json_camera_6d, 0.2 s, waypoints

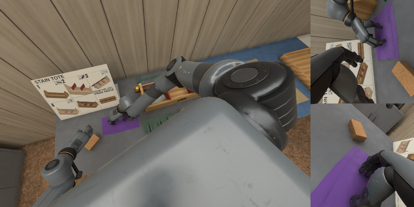R -246 118 850, 2 44 90, -96 25 -10, 55, tips 17 11 124, 27 82 124, 6 82 125, -13 40 66. L -390 181 664, -53 2 85, -54 76 -36, 96, tips 17 13 121, 29 -106 123, 6 -107 125, -13 -40 67. Base. Head -36 64. Camera 838, 0 -44 -90
{"right": {"position": [-0.246, 0.118, 0.850], "rotation": [0.271, 0.862, -0.428, -0.962, 0.252, -0.102], "gripper": 0.055, "thumb": [0.017, 0.011, 0.124], "index": [0.027, 0.082, 0.124], "middle": [0.006, 0.082, 0.125], "ring": [-0.013, 0.040, 0.066]}, "left": {"position": [-0.390, 0.181, 0.664], "rotation": [0.652, 0.653, 0.386, -0.545, 0.757, -0.360], "gripper": 0.096, "thumb": [0.017, 0.013, 0.121], "index": [0.029, -0.106, 0.123], "middle": [0.006, -0.107, 0.125], "ring": [-0.013, -0.040, 0.067]}, "base": [0.000, 0.000, 0.000], "head": [-0.625, 1.119]}

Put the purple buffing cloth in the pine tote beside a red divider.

{"right": {"position": [-0.246, 0.122, 0.857], "rotation": [0.272, 0.863, -0.426, -0.962, 0.253, -0.102], "gripper": 0.055, "thumb": [0.017, 0.011, 0.124], "index": [0.027, 0.083, 0.124], "middle": [0.006, 0.083, 0.125], "ring": [-0.013, 0.040, 0.067]}, "left": {"position": [-0.389, 0.181, 0.664], "rotation": [0.652, 0.653, 0.386, -0.545, 0.757, -0.361], "gripper": 0.096, "thumb": [0.017, 0.013, 0.121], "index": [0.029, -0.106, 0.123], "middle": [0.006, -0.108, 0.124], "ring": [-0.013, -0.040, 0.067]}, "base": [0.000, 0.000, 0.000], "head": [-0.624, 1.118]}
